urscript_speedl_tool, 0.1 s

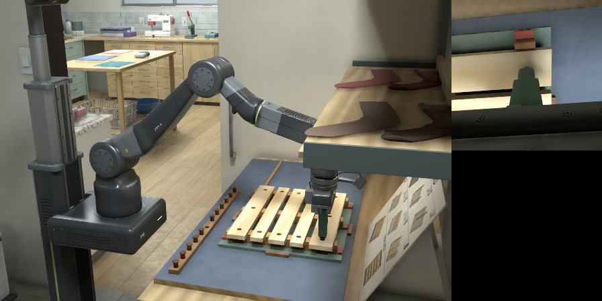R 235 608 1215, 1 100 0, -30 0 -95, 0. Base. Camera 685, -1 30 95, 100 2 0

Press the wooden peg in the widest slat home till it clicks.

speedl(in_tool([-0.003, -0.002, 0.045, 0.00, 0.00, 0.00]), a=5)
rq_move(255)
set_base([0.000, 0.000, 0.00])
